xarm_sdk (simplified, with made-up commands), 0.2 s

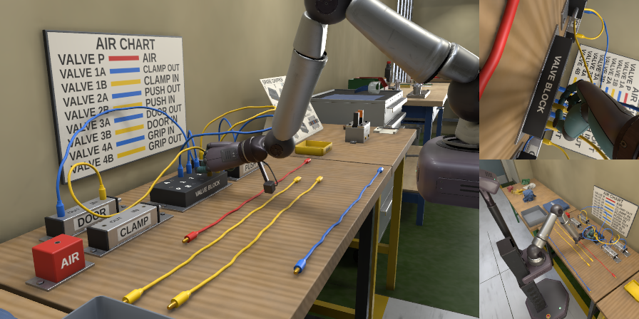R 690 12 59, 73 -54 -43, 61 79 4, 0, tips 17 37 106, 18 60 109, 7 45 63, -10 44 56, -22 42 51. Base. Camera 86 968 366, 46 -86 -24, -88 -47 -2
arm.set_servo_cartesian([689.6, 11.7, 59.3, 174.1, 64.6, 137.1])
arm.set_gripper_position(3)
arm.move_thumb(16.7, 37.2, 106.2)
arm.move_index(18.5, 60.3, 109.0)
arm.move_middle(6.5, 44.8, 62.6)
arm.move_ring(-10.4, 43.6, 55.6)
arm.move_little(-22.1, 42.0, 50.5)
base.move(0.0, 0.0, 0.0)

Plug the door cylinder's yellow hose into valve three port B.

arm.set_servo_cartesian([689.5, 11.9, 59.6, 173.9, 64.5, 136.9])
arm.set_gripper_position(11)
arm.move_thumb(16.7, 35.1, 106.2)
arm.move_index(18.4, 62.2, 109.0)
arm.move_middle(6.5, 44.8, 62.7)
arm.move_ring(-10.5, 43.7, 55.5)
arm.move_little(-22.3, 41.8, 50.7)
base.move(-0.1, 0.1, 0.0)
